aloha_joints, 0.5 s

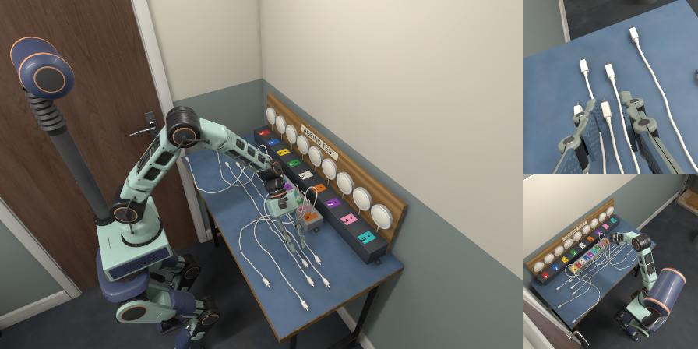R joints 23 35 11 105 -66 51 -51, 502 -307 99, 1 -66 -75, -100 5 -5, 24. Torso joints 303. Base. Camera 117 -855 1024, 32 67 -66, 89 -46 -4
[0.398, 0.615, 0.185, 1.830, -1.161, 0.895, -0.898, 0.17, 0.303, 0.000, 0.000, 0.000]

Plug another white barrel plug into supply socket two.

[0.332, 0.713, 0.088, 1.846, -1.366, 0.899, -0.762, 0.17, 0.303, 0.000, 0.000, 0.000]
